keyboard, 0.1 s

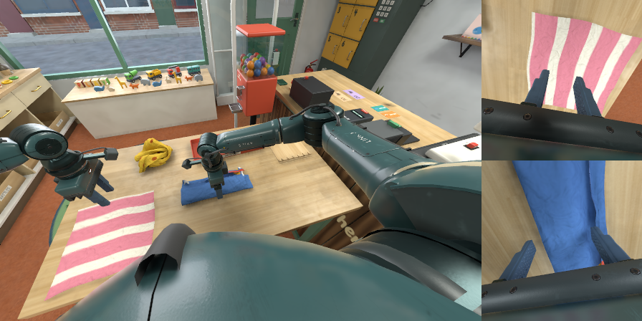R -91 527 344, 0 100 0, -28 0 96, 86. L -398 421 241, 1 100 0, 28 -1 -96, 39. Base. Head -20 48. Camera 1360, 0 74 67, 100 0 0

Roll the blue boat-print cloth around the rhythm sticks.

R> f3
